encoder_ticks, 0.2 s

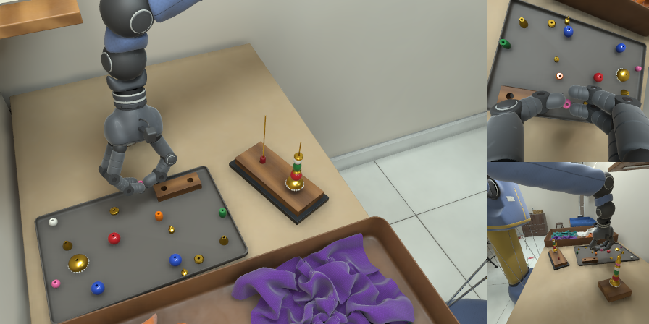R joints 91 40 -104 72 -64 22 101, 929 -289 74, 2 37 -93, 90 39 17, 5, tips 0 -15 159, 15 10 159, -15 14 160. Torso joints 705. Base. Camera 807 323 820, -9 -66 -75, -99 13 1
3082,2508,862,2872,1324,2296,3192,5,0,-15,159,15,10,159,-15,14,160,705,0,0,2048

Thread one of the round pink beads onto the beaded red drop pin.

3095,2562,873,2976,1318,2275,3235,1,0,-13,158,15,10,159,-15,11,159,703,0,0,2048
